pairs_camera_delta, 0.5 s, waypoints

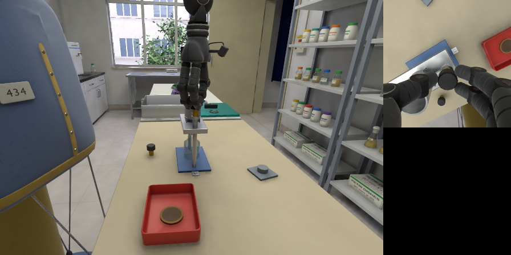R 14 -79 610, -1 94 34, -45 30 -84, 25, tips 0 -26 176, 15 21 178, -15 23 178. Base. Camera 368, 2 -94 -34

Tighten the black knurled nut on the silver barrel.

position x=+0 y=+0 z=-1 rotation rx=+0.0 ry=+10.0 rz=+3.7 grip=-20 thumb thumb_x=+0 thumb_y=+28 thumb_z=-12 index index_x=+0 index_y=-19 index_z=-7 middle middle_x=+0 middle_y=-22 middle_z=-9 | base forward=+0 left=+0 turn_left=+0.0
